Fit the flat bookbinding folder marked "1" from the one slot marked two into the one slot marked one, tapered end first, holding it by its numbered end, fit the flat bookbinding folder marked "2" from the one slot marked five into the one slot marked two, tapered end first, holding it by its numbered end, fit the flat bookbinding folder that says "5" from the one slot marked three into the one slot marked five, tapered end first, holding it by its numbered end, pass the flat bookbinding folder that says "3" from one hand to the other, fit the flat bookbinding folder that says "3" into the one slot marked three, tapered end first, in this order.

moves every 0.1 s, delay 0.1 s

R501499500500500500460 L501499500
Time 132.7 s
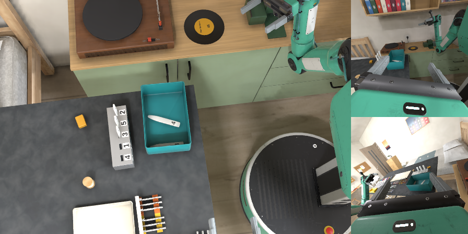C571 R562748414417507445450532580110e630833427 L539759268491517598596526504110e605819202

R497500498501500499460
R490501494502501498460
R479503488503502497460
R467505482505503495470
R458506479507504493500e480487517
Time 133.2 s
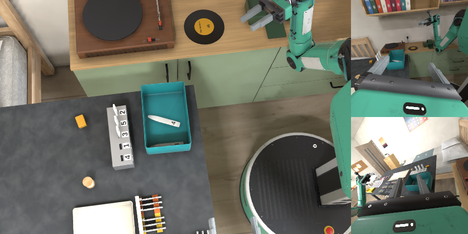C571 R554750411416513447452531582032e628831429 L539759268491517598596526504110e605819202

R455507477507504493500e473483518
R454508476507504493500e470481517
R454508476508504492500e465478516
R454507476508504492500e461476512
R454507476508504493500e458477506
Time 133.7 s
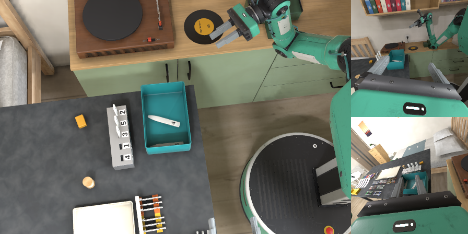C571 R528754398416532456463525589032e613822438 L539759268491517598597526504110e605819202

R454507476508504493500e456478499
R455506476507504493500e455478493
R455506477507504493500e455479487
R455508477507504493500e457481482
R457513477507504493500e463484479
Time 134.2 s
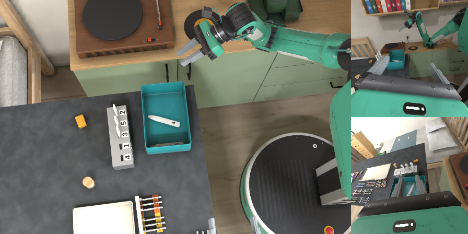C571 R502759385419549468473517595032e589809437 L539759268491517598597526504110e605819202

R460520478507504493500e471490478
R464527480506503494500e480496478
R466533482505503495500
R467537483505503495500
R467538483505503494500
